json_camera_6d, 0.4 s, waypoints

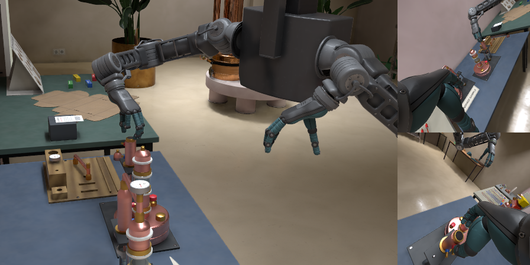R -219 -2 1611, -5 94 35, 70 28 -66, 53, tips 15 13 124, 23 81 126, 7 81 125, -10 40 66. L 231 38 1239, -5 94 35, 99 10 -13, 96, tips 15 12 123, 21 -106 124, 4 -106 125, -13 -107 122. Base. Camera 851, 5 -94 -35
{"right": {"position": [-0.219, -0.002, 1.611], "rotation": [0.717, -0.213, 0.664, 0.696, 0.283, -0.660], "gripper": 0.053, "thumb": [0.015, 0.013, 0.124], "index": [0.023, 0.081, 0.126], "middle": [0.007, 0.081, 0.125], "ring": [-0.010, 0.040, 0.066]}, "left": {"position": [0.231, 0.038, 1.239], "rotation": [0.158, -0.338, 0.928, 0.986, 0.105, -0.129], "gripper": 0.096, "thumb": [0.015, 0.012, 0.123], "index": [0.021, -0.106, 0.124], "middle": [0.004, -0.106, 0.125], "ring": [-0.013, -0.107, 0.122]}, "base": [0.000, 0.000, 0.000]}

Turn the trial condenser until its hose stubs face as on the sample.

{"right": {"position": [-0.220, 0.024, 1.621], "rotation": [0.768, -0.191, 0.611, 0.639, 0.298, -0.709], "gripper": 0.037, "thumb": [0.016, 0.022, 0.123], "index": [0.023, 0.076, 0.125], "middle": [0.006, 0.076, 0.125], "ring": [-0.010, 0.040, 0.065]}, "left": {"position": [0.231, 0.037, 1.239], "rotation": [0.158, -0.338, 0.928, 0.986, 0.105, -0.129], "gripper": 0.096, "thumb": [0.015, 0.012, 0.123], "index": [0.021, -0.106, 0.124], "middle": [0.004, -0.106, 0.125], "ring": [-0.013, -0.107, 0.122]}, "base": [0.000, 0.000, 0.000]}
